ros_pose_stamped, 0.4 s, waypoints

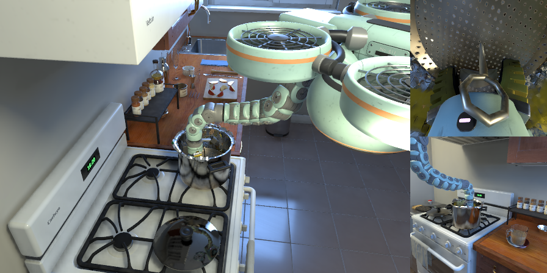R 543 227 97, 0 0 -100, -97 24 0, 69. Camera -377 854 971, 67 -50 -55, -60 -80 0
pose: {position: {x: 0.5431, y: 0.2267, z: 0.0971}, orientation: {x: -0.616, y: 0.787, z: 0.000, w: 0.000}}
gripper: {position: 0.0685}

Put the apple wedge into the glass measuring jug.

pose: {position: {x: 0.5434, y: 0.2270, z: 0.0973}, orientation: {x: -0.616, y: 0.788, z: 0.000, w: 0.002}}
gripper: {position: 0.0544}
